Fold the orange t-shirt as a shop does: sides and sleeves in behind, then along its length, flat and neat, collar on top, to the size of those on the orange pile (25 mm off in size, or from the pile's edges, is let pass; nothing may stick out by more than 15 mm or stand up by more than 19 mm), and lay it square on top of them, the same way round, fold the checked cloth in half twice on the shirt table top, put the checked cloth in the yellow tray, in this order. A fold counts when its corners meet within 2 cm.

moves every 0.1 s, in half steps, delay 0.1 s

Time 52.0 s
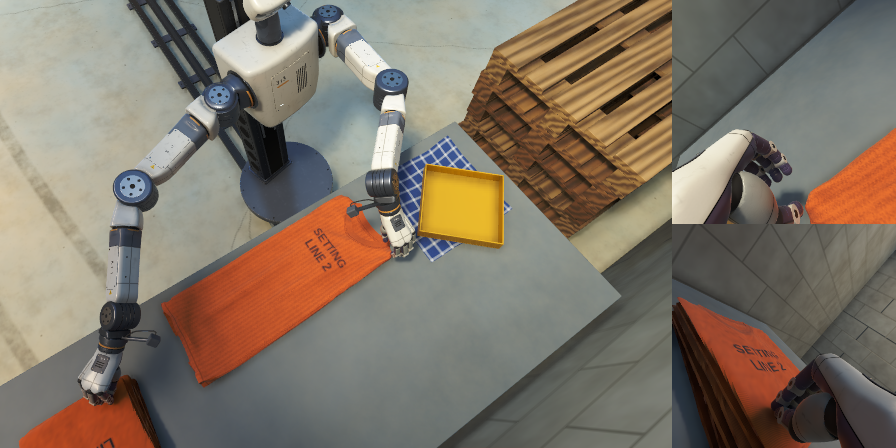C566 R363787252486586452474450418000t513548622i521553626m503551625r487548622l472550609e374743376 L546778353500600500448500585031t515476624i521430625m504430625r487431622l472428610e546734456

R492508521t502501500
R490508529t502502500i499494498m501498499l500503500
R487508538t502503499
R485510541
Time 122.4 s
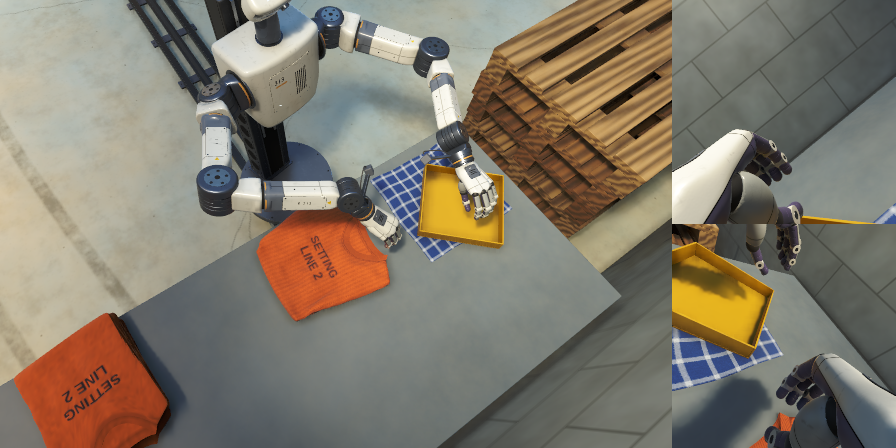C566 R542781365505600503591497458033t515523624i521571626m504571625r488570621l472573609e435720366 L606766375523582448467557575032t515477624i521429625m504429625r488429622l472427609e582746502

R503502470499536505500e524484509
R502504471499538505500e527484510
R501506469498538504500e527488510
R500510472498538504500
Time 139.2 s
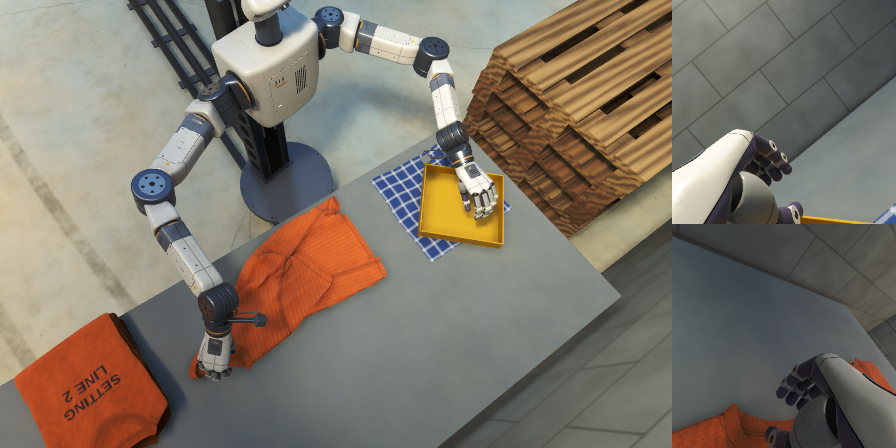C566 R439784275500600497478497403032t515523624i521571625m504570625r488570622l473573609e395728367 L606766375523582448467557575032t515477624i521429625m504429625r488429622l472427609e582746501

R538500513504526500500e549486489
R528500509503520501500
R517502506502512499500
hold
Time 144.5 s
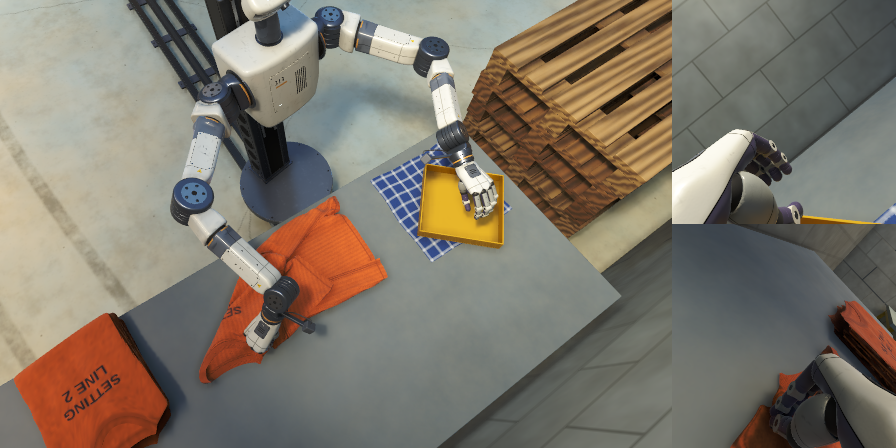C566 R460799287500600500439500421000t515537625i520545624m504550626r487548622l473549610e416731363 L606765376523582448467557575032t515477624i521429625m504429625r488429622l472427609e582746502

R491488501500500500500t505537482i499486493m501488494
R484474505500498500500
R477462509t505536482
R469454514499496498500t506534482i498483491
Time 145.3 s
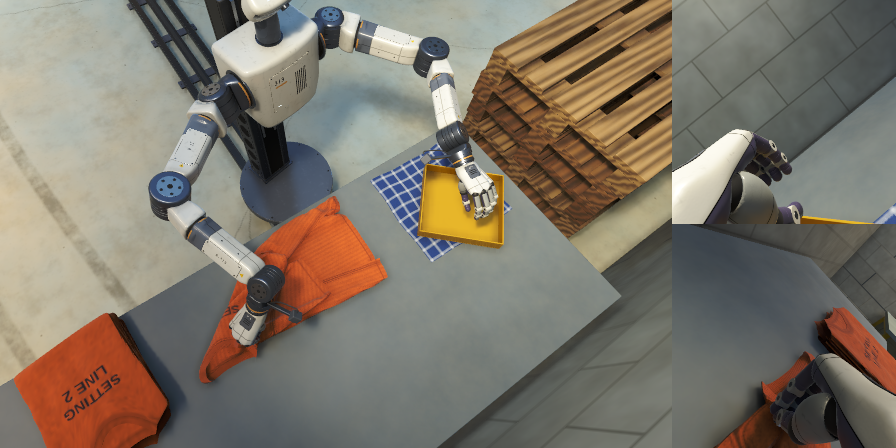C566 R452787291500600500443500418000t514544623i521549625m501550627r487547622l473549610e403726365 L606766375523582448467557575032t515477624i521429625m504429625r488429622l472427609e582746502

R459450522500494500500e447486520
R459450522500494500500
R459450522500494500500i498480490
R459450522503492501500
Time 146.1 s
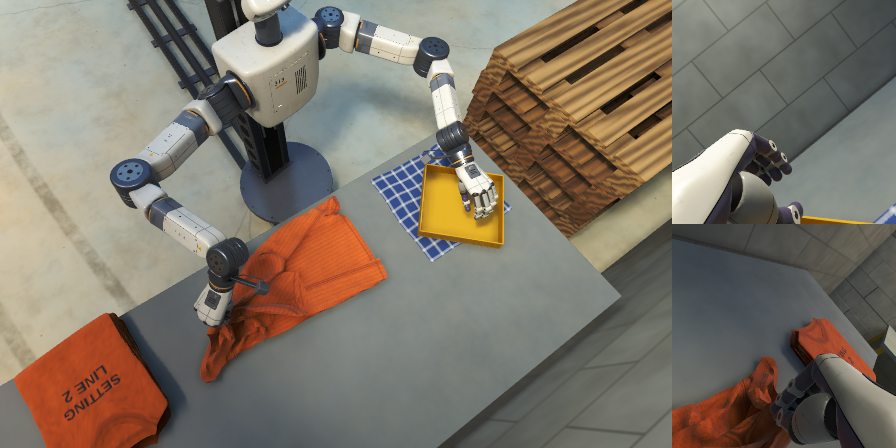C566 R435766300500600500452500413000t514545623i521549625m501550627r487547622l473549610e381726373 L606766375523582448467557575032t515477624i521429625m504429625r488429622l472427609e582746502

R458454523501492502500
R455460526501492502500
R450472530500492500500
R447490532500490500500
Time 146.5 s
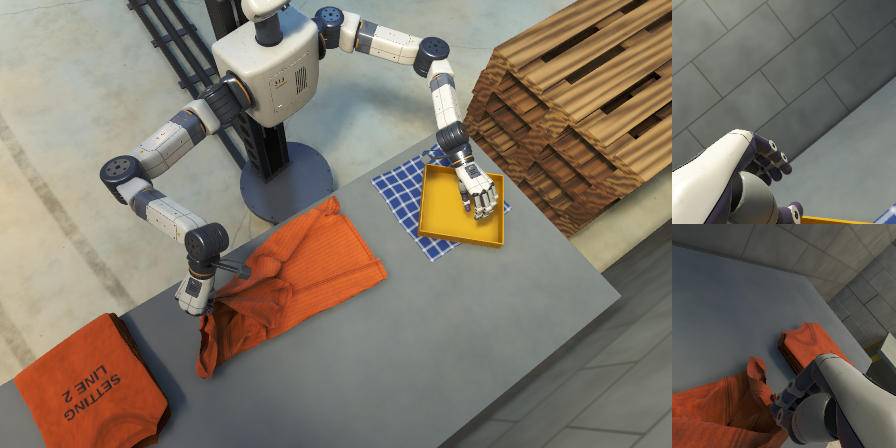C566 R426757304499600500456500410000t514545623i521549625m501550627r487547622l473549610e374729377 L606766375523582448467557575032t515477624i521429625m504429625r488429622l472427609e582746502

R443506534500488500500
R443516534500490500500
R443520534502490499500
R445522533502490499500
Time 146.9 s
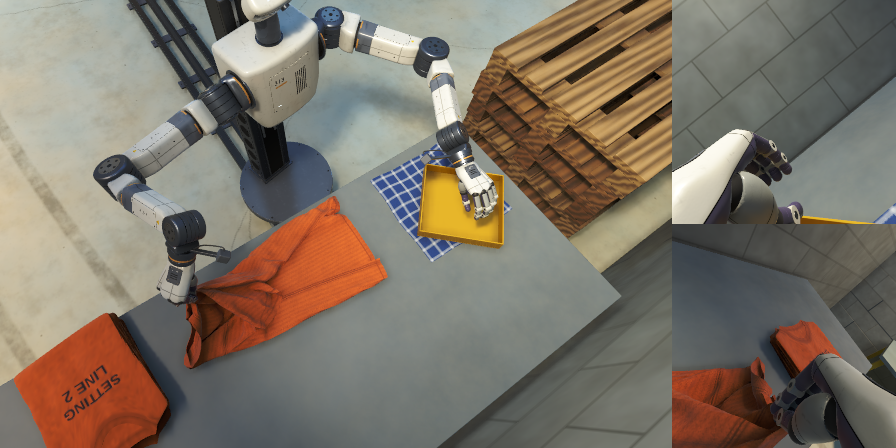C566 R415757311500600499463499407000t514545623i521549625m501550627r487547622l473549610e364738384 L606766375523582448467557575032t515477624i521429625m504429625r488429622l472427609e582746502

R447526532501490502500e468562540
R451534527501492502500
R457544521500494500500
R463554515500496500500
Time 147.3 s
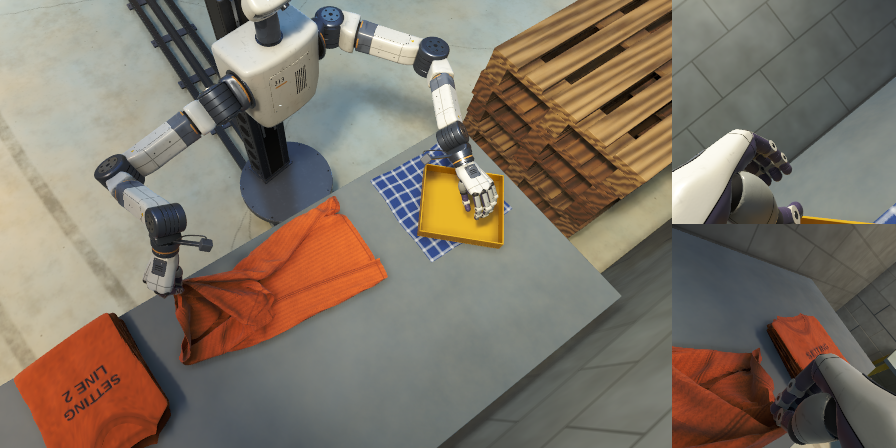C566 R404762317500600500469500405000t514545623i521549625m501550627r487547622l473549610e357750392 L606765375523582448467557575032t515477624i521429625m504429625r488429622l472427609e582746502

R467558510500496500500
R467558508
R467560508
R468560509500498500500e487538538
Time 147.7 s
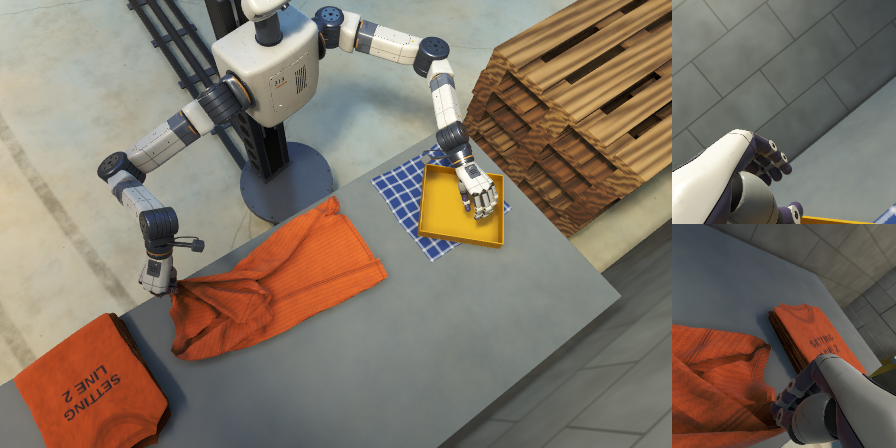C566 R397774320500600500472500404000t514545623i521549625m501550627r487547622l473549610e353759400 L606766375523582448467557575032t515477624i521429625m504429625r488429622l472427609e582746502

R469560507e488540539
R473560505500498500500e491532536
R476560503e492524533
R483556503
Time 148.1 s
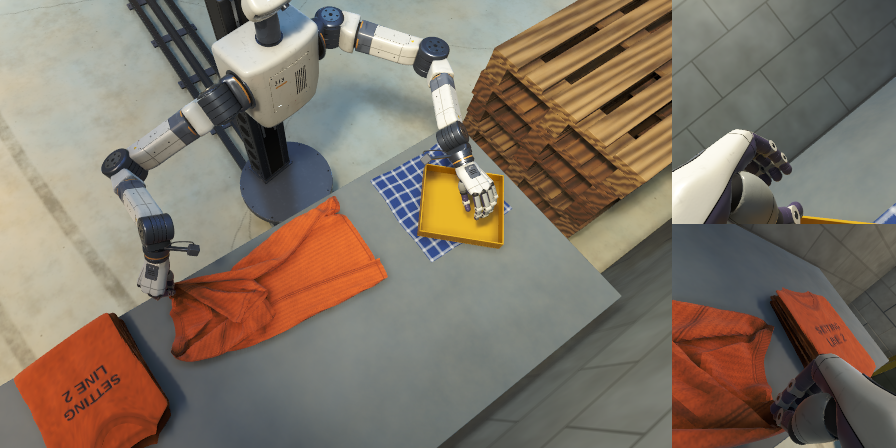C566 R391786321500600500473500404000t514545623i521549625m501550627r487547622l473549610e350766408 L606766375523582448467557575032t515477624i521429625m504429625r488429622l472427609e582746502

R488546500
R495534499
R496522498
R499512498
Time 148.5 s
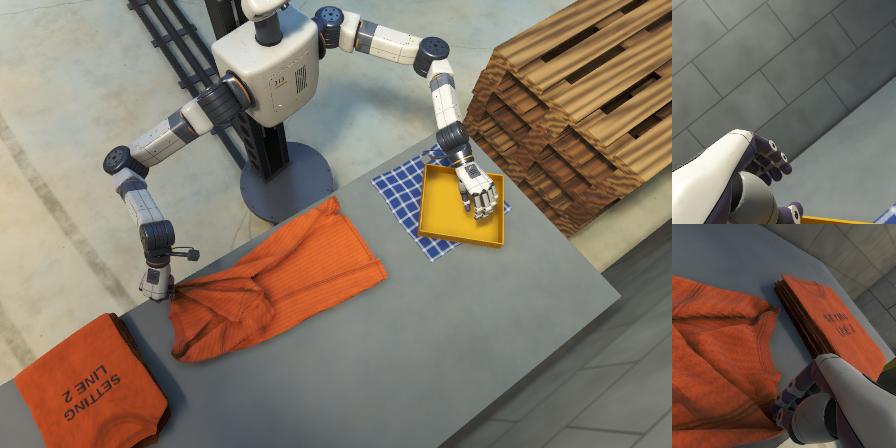C566 R388796321499600500473500404000t514545623i521549625m501550627r487547622l473549610e349768412 L606766375523582448467557575032t515477624i521429625m504429625r488429622l472427609e582746502

hold
hold
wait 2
L488500503503500501500
L471502506504500502500
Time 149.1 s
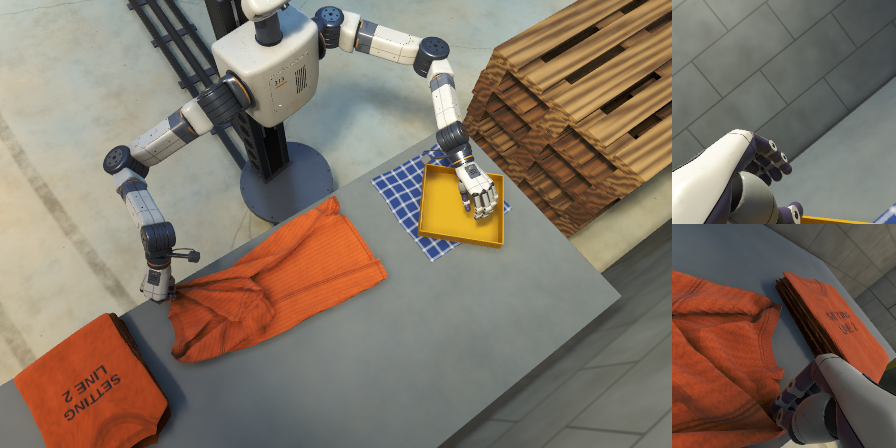C566 R388797321500600500473500404000t514545623i521549625m501550627r487547622l473549610e349768412 L606766375523582448467557575032t515477624i521429625m504429625r488429622l472427609e582746502

L452502510506502503500
L439506515509502504500
L421506519515502505500
L406506521517502506500
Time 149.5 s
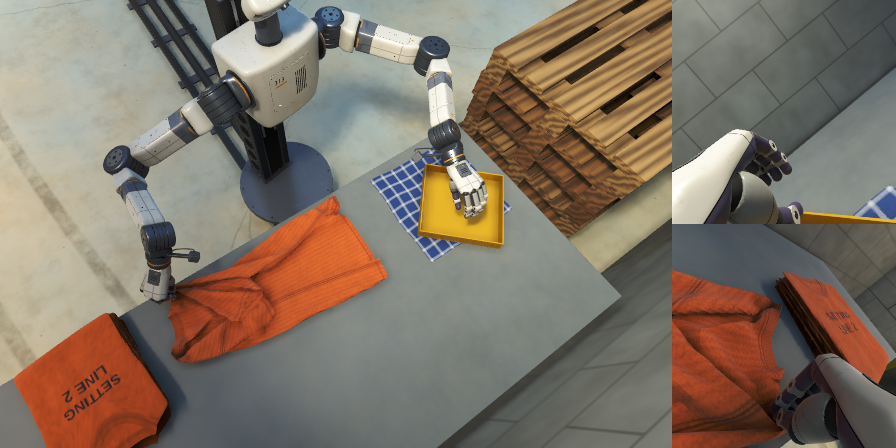C566 R388797321500600500473500404000t514545623i521549625m501550627r487547622l473549610e349768412 L597766377521585451466553578032t515477624i521429625m504429625r488429622l472427609e583745503

L398506521517504506500e500480496
L399508522516504507500
L399508522518504508500
L399508522518502508500
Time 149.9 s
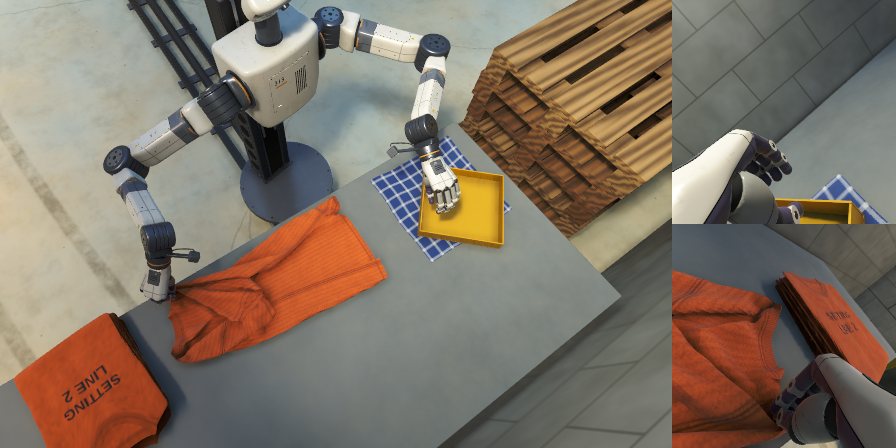C566 R388797321500600500473500404000t514545623i521549625m501550627r487547622l473549610e349769412 L577768382517590461466543584032t515477624i521429625m504429625r488429622l472427609e583743502

L399506522517502506500
L399508522517504506500e490482467
L401508521517504506500e487482466
Re499496498 L401508521518502508500e484482461
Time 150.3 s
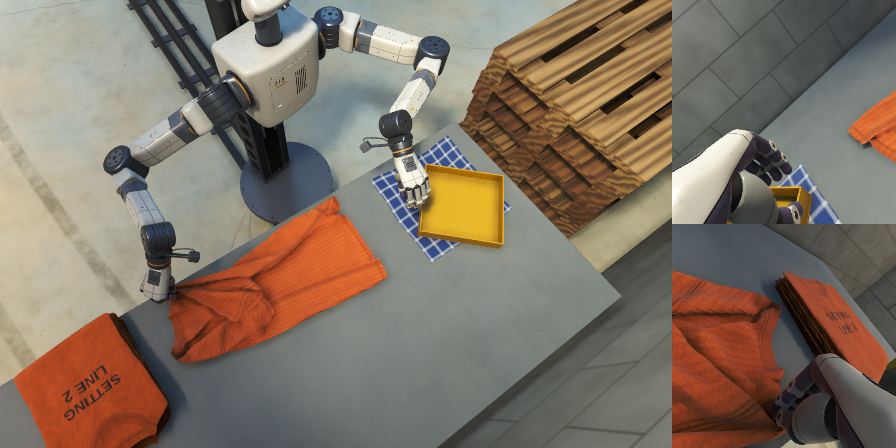C566 R388797321500600500473500404000t514545623i521549625m501550627r487547622l473549610e349768412 L556770387512595472465531589032t515477624i521429625m504429625r488429622l472427609e581741497

Re501508502 L399508522517502509500e481484456
L399508522516502507500
L401510521517504506500
L401514521517504506500
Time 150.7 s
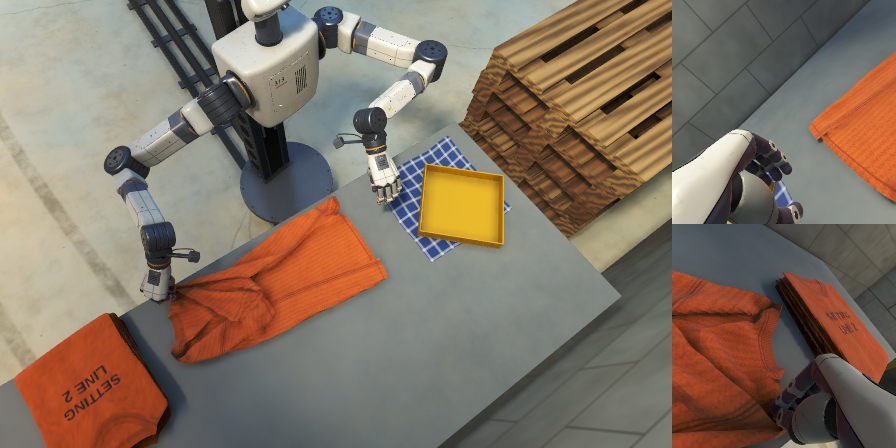C566 R388797321500600500473500404000t514545623i521549625m501550627r487547622l473549610e349769412 L536772392507598483466519592032t515477624i521429625m504429625r488429622l472427609e577737488

L405526519516502507500
L408538517515502505500e464506447
L422542514514500504500e468510454
L437540512511500503500e470512462
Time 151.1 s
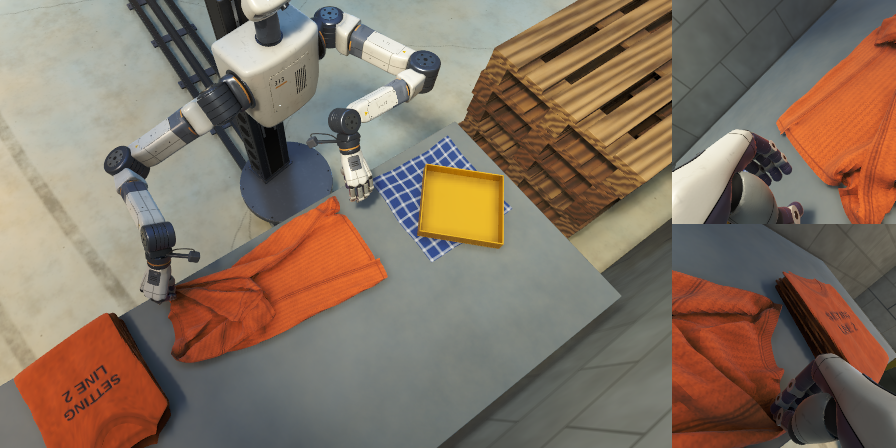C566 R388797321499600500473500404000t514545623i521549625m501550627r487547622l473549610e349769412 L516777396502600494467507594032t515477624i521429625m504429625r488429622l472427609e570738477

L456532508506500503500e477512472
L468524505505500504500
L483512503504500502500
hold
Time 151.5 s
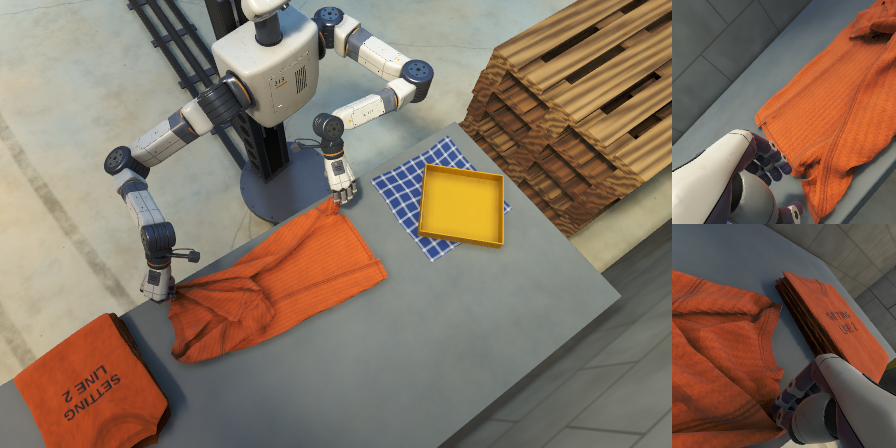C566 R388797321500600500473500404000t514545623i521549625m501550627r487547622l473549610e349769412 L506783398500600499466501594032t515477624i521429625m504429625r488429622l472427609e566740471

hold
hold
L500504500500504500500t500496500i500505500m500504500r500505500l500505500
L500510500500510500500
L500518500500516500500m500504500
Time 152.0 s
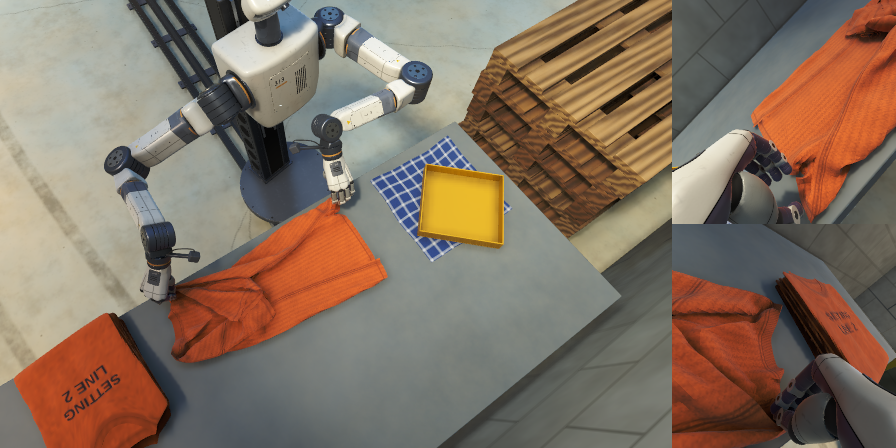C566 R388797321500600500473500404000t514545623i521549625m501550627r487547622l473549610e349769412 L505784399500600500467500595031t515476624i521430625m504430625r488430622l472428609e565741471

L500524500498520501500t500497500m500500501
L499532503498526501500t501489498i500505499m500502500
L499536503500530500500t500498500i500502500m500501500
L501538502500524500500t500492498i500505499m500504499
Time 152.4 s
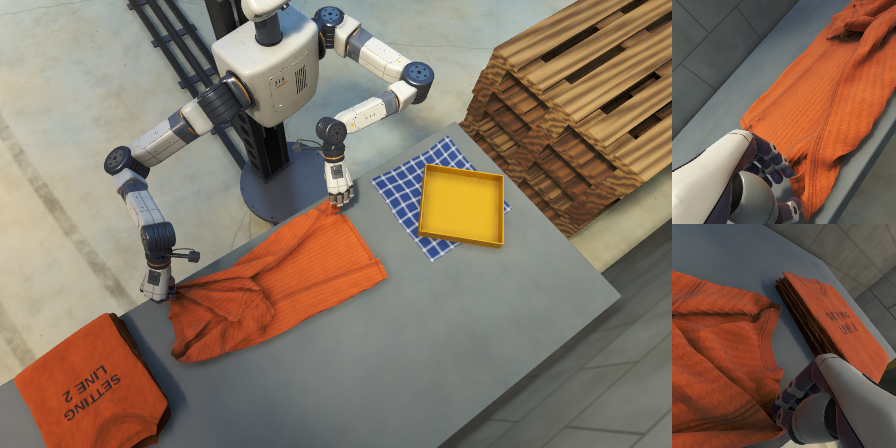C566 R388797321500600500473500404000t514545623i521549625m501550627r487547622l473549610e349769412 L505789399500600500481500598022t515470624i521435625m504433625r488434622l472432609e567744473

L500536500500512500500t499505501i500498500m500501500
L500530500
L500522500i500496501
L500512500
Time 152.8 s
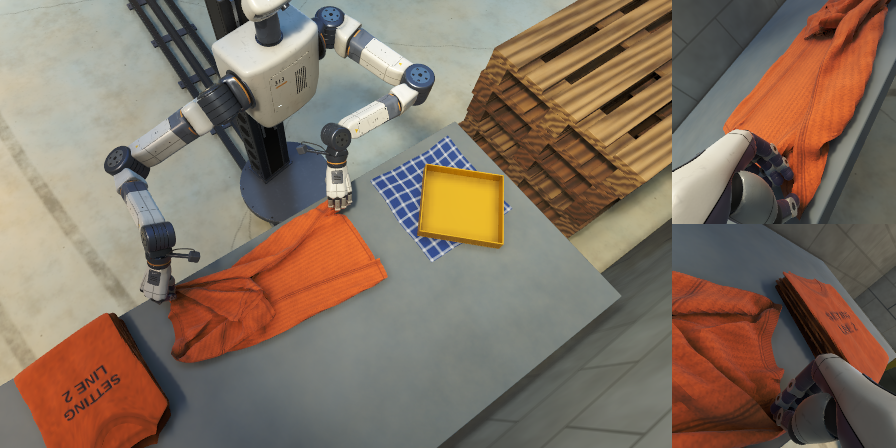C566 R388797321500600500473500404000t514545623i521549625m501550627r487547622l473549610e349769412 L505796399500600500492500600018t515469624i521436625m504435625r488434622l472432609e569748476

L500504500
hold
L500500500500502500500
hold
hold
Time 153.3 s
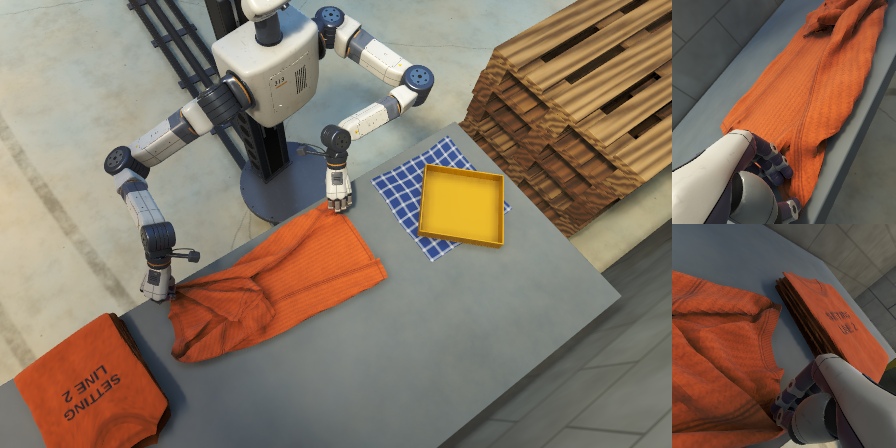C566 R388797321500600500473500404000t514545623i521549625m501550627r487547622l473549610e349769412 L505798399500600500492500600022t515471624i521434625m504435625r488434622l472432609e569749476

hold
L500502500
L500506500
L500508500
L500508500
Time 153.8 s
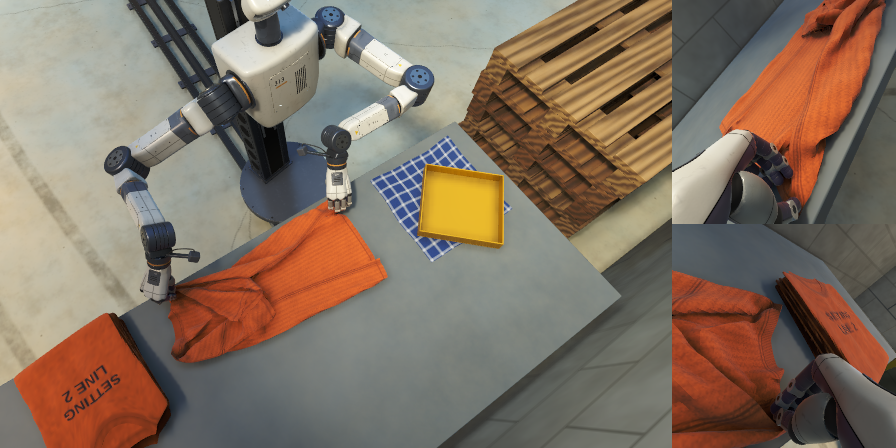C566 R388797321500600500473500404000t514545623i521549625m501550627r487547622l473549610e349769412 L505798399500600500493500600022t515471624i521434625m504435625r488434622l472432609e569750476

L500506500
L500506500
L500506500
L500506500
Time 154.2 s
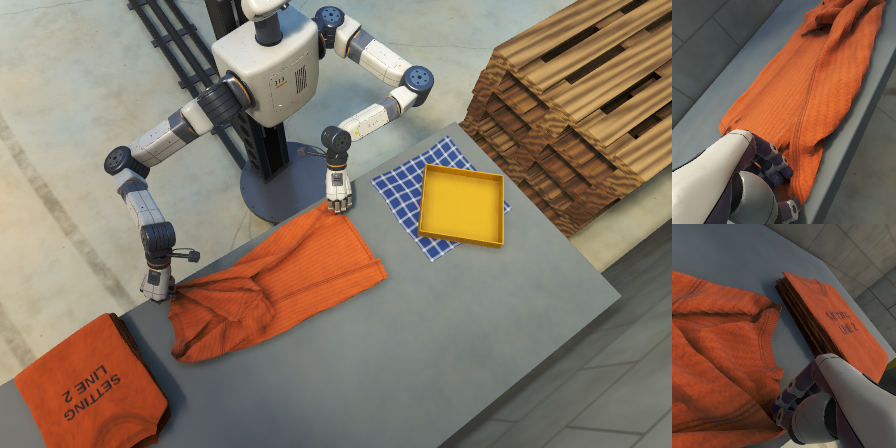C566 R388797321500600500473500404000t514545623i521549625m501550627r487547622l473549610e349769412 L505799399500600500493500600021t515471624i521435625m504435625r488434622l472432609e569750476

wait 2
Lt500495500i500505500m500505500r500505500l500505500
hold
Li500505500r500505500l500505500
Lt500496500i500505500m500505500r500505500l500505500
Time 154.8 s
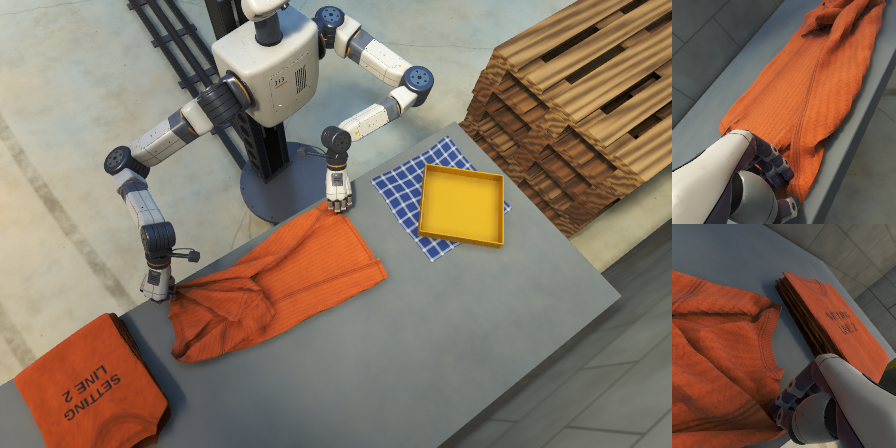C566 R388797321500600500473500404000t514545623i521549625m501550627r487547622l473549610e349769412 L505799399500600499493501600014t515468624i521438625m504439625r488438622l472436609e569751476

Lt500496500i500505500m500505500r500505500
L501508502t500496500i500506500m500505500r500505500l500505500
Lt501495500i500506500m500505500r500506500l500505500
L501506502t501495500i500507500m500505500r500506500l500505500
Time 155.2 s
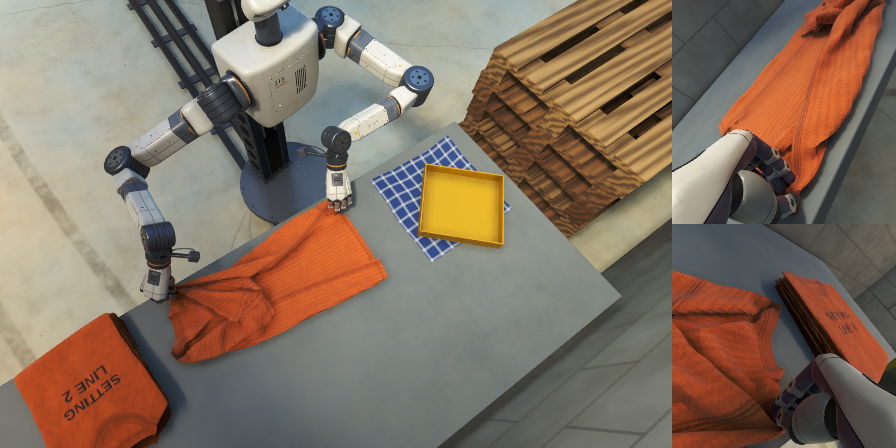C566 R388797321500600500473500404000t514545623i521549625m501550627r487547622l473549610e349769412 L505799399500600499493501600007t514465625i521442626m504445625r488444622l472441609e569751476

Lt500494500i500501499m500505500r500506500l501505500
Lt500494500m500505500r500506500l501505500
Lt500493500m500505500l500505500
Lt500492499l500504500
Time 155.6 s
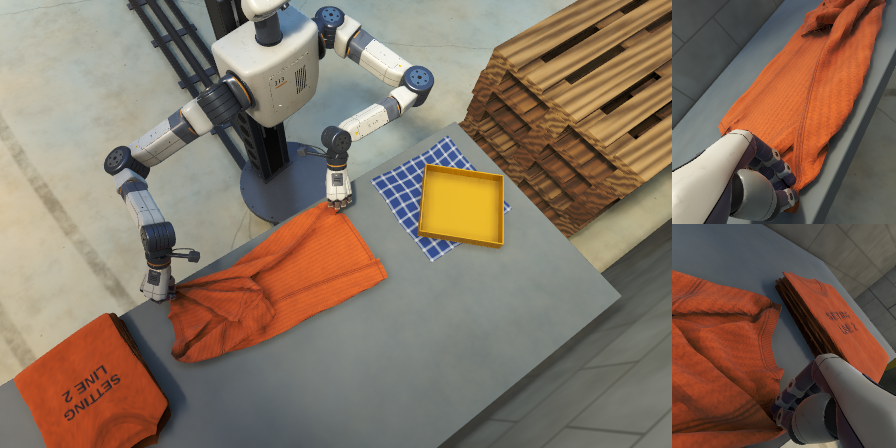C566 R388797321500600500473500404000t514545623i521549625m501550627r487547622l473549610e349769412 L505799399500600499493501600000t515461625i521444625m504449626r488451622l473448609e569751476

L500506500m500502499
Lt501492497i500503499m500503498
Lt501489496i500506499m500504498
Lt502488495i499506498
Lm501505498
